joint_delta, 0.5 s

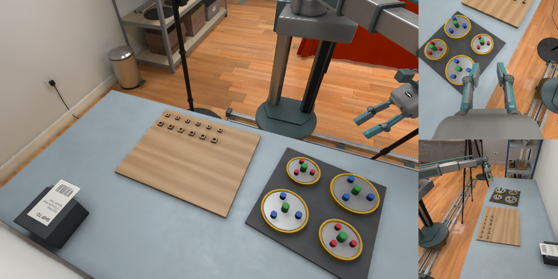R joints -30 94 166 166 -46 -93 -93, 815 259 160, 37 -62 -69, -86 -51 0, 36. Torso joints 628. Base. Camera 1369 97 633, -58 -32 -75, -41 91 -7

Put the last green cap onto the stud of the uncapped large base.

R502504498498510497497524 B500500500
